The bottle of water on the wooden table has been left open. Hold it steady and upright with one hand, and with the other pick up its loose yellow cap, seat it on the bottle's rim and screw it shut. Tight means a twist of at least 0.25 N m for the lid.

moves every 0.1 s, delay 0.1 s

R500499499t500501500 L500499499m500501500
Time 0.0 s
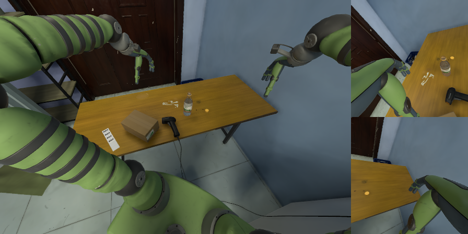C550 R606579363500600500543500590118t515472641i523610644m506610644e600526243 L462585394500600500457500410118t515527641i523390644m506390644e426524280

R498502500501501502500t500506502i500494500m500494500 L506500500500498500500t500495502i500506500m500506500
R494506501502502506500t500511502i500488500m500488500 L514501502500495500500t500489502i500512500m500512500
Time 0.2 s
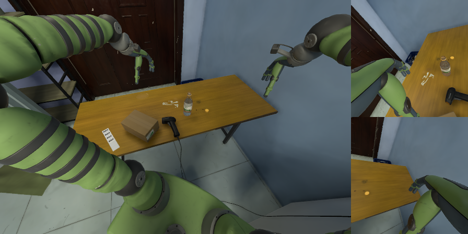C550 R606579363500600500543500590118t515473641i523610644m506610644e600526243 L462585394500600500457500409118t515528641i523390644m506390644e426524280

R489512502504504511500t500511504i500488500m500488500 L526503504500491500500t500489502i500512500m500512500
R484517503505505515500t500506502i500489500m500489500 L535505506499487500500t500491503i500512500m500512500
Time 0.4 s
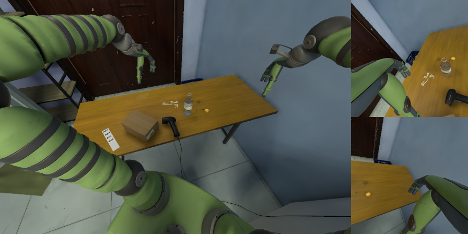C550 R605581363496600501544501590106t515481643i523601644m506602644e600526243 L465586395500600500461500408106t515520643i523399644m506398644e427524281

R479522504506505517500t500503499i500495500m500495500 L546507508499485500500t500490500i500512500m500512500
R474526506507505517500t500502499i500497500m500496500 L554508510499485500500i500512500m500512500
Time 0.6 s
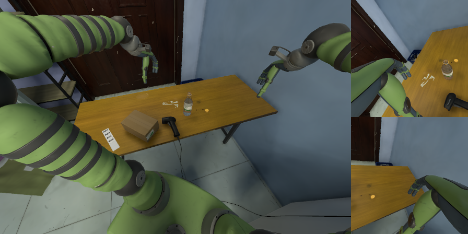C550 R601584364487599504547502588097t515484645i523595644m506596644e600526242 L471587396500600499468499405095t515516645i523405644m506405644e428524283

R470530507508504517500t499500500i500499500 L561511511500485500500i500512500m500512500
R468533508509504517500t500500502 L564513511500485500500t500495500i500512500m500512500
